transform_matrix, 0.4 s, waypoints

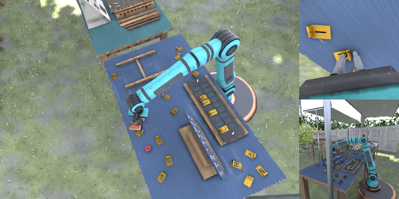R 765 -106 870, 0 0 -100, -70 72 0, 24. Base. Camera 904 352 1918, -22 -44 -87, -80 60 -10
matrix: -0.716 -0.698 -0.002 0.765 -0.698 0.716 -0.005 -0.106 0.005 -0.002 -1.000 0.870; gripper: 0.024
base: 0.000 0.000 0.000

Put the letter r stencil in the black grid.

matrix: -0.716 -0.698 -0.002 0.764 -0.698 0.716 -0.004 -0.106 0.005 -0.002 -1.000 0.873; gripper: 0.000
